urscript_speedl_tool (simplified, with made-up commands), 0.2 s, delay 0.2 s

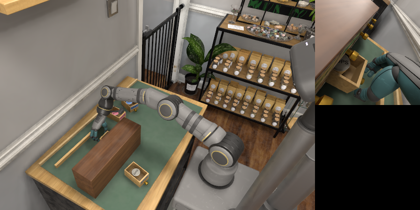R -212 872 710, 11 99 -7, -64 2 -77, 38, tips 12 14 104, 18 65 106, 4 65 105. Base. Camera 939, 5 68 74, 100 -7 0

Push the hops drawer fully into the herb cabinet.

speedl(in_tool([-0.002, 0.030, -0.063, -0.52, 0.06, 0.44]), a=5)
rq_move(135)
set_thumb([0.000, 0.000, 0.000])
set_index([0.000, 0.000, 0.000])
set_middle([0.000, 0.000, 0.000])
set_base([0.000, 0.000, 0.00])
